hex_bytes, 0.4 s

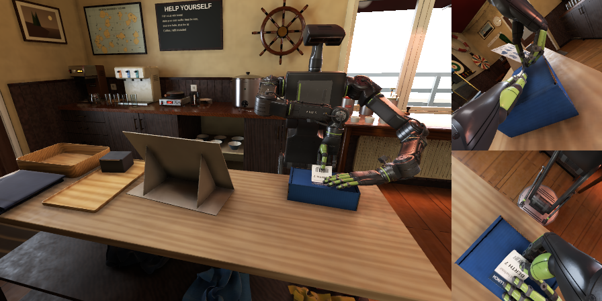R 393 413 860, -25 73 -64, 10 67 73, 0, tips 16 40 124, 21 52 125, 4 50 124, -13 48 122, -27 49 109. L 468 493 781, -37 93 6, 92 38 -13, 31, tips 55 -104 74, 27 -144 96, 5 -154 101, -17 -145 97, -40 -123 85. Base. Camera 518, 0 36 93, 100 1 0

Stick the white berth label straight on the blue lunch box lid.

800800800800800800FFF80080080080080080080080080080080080080080080080981B876800800800AFD8008008008027FA7EF800800800800800800800800800800800800
